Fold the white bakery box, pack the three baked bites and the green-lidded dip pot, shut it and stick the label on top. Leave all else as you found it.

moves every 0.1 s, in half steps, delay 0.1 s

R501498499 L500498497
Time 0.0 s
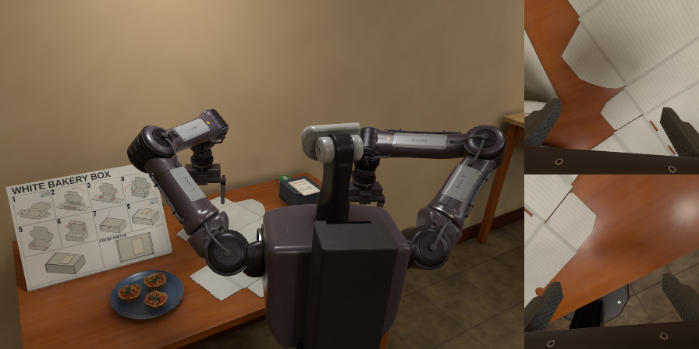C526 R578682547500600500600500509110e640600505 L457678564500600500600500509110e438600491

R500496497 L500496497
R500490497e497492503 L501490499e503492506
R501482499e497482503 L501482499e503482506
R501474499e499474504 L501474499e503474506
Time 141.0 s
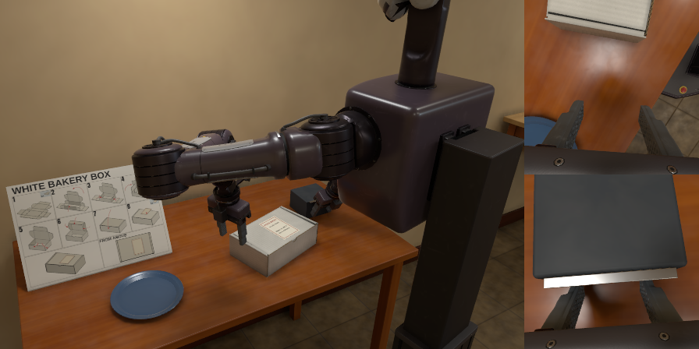C526 R556709608476588542586500550060e636646529 L484671506509599511580499440060e458584431

R465490565
R471494556
R477492548
R480492539
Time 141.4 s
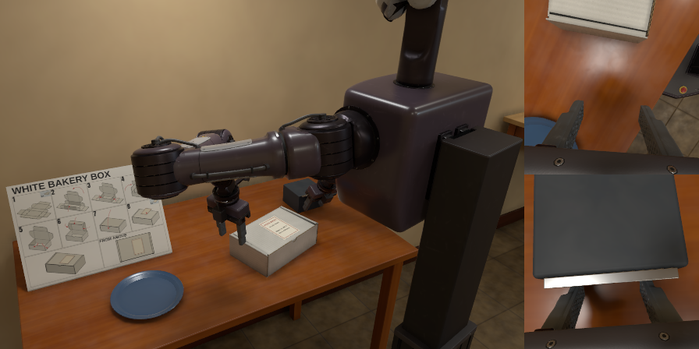C526 R551709617476588541586500551060e628646535 L484672506509599511580499440060e458584431

R484490532
hold
R491490520
hold
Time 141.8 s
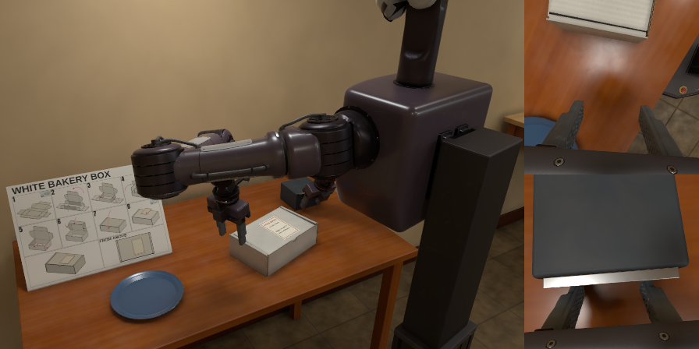C526 R549709620476588542586500551060e627646537 L484672506509599511580499440060e458584431

R496492513
hold
R506492497
R516486476
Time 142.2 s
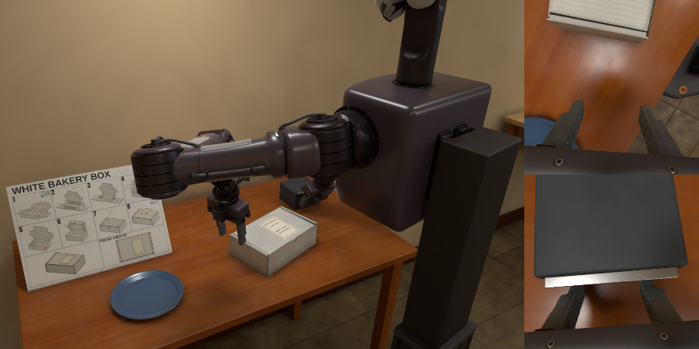C526 R548709621475587542586500551060e628646536 L484672506509599511580499440060e458584431

R529472452500500500520
R539444437
R542428431
R542426428
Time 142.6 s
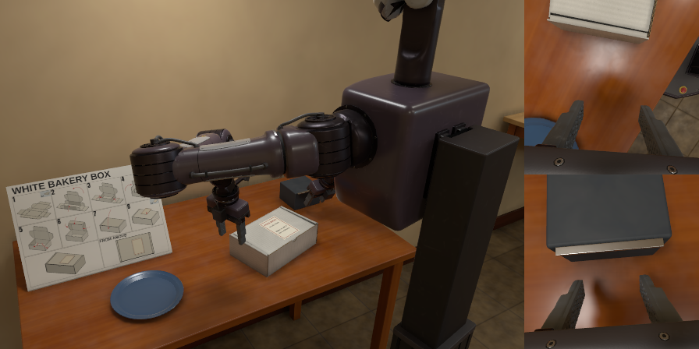C526 R554700610475587543586500551061e638646526 L484672506509599511580499440060e458583430

R542428428
R542430428
R533446445
R519474473
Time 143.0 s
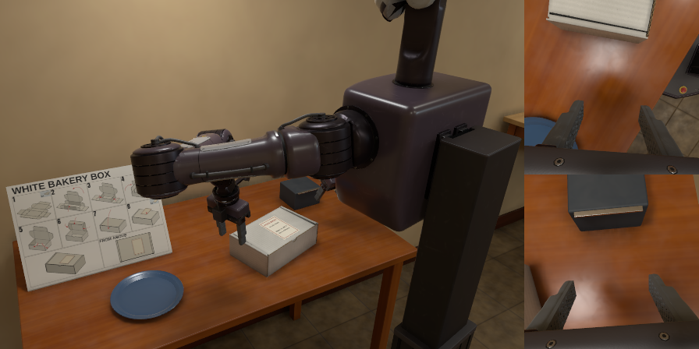C526 R563684595474587543586500551080e645645512 L484672506509599511580499440060e458583430

hold
hold
hold
hold
